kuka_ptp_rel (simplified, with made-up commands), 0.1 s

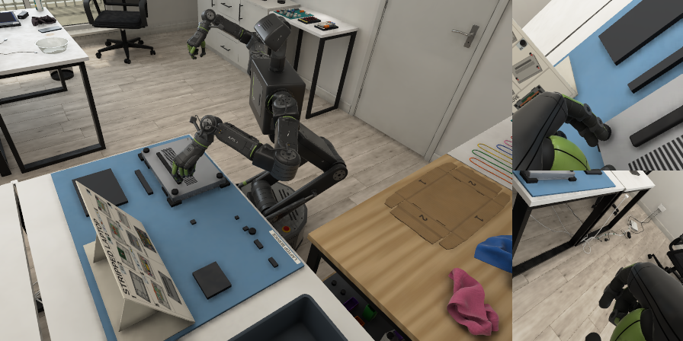R joints 99 105 -70 103 118 -88 -36, 303 -478 206, 0 0 -100, 76 64 0, 17, tips 17 24 107, 17 70 108, 7 43 74, -10 40 66, -21 39 59. L joints 77 76 -70 124 57 -85 69, 450 348 99, 1 0 -100, -92 -39 -1, 28, tips 15 -25 125, 23 -68 125, 7 -68 125, -10 -40 66, -22 -39 60. Torso joints 259. Base. Camera 491 1351 954, -23 -74 -64, -97 24 7

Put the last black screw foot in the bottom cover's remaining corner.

R: GRIP(17.6)
L: PTP_REL {A1 -1.01, A2 5.76, A3 0.37, A4 1.51, A5 1.12, A6 2.63, A7 -0.97}
L: GRIP(28.1)
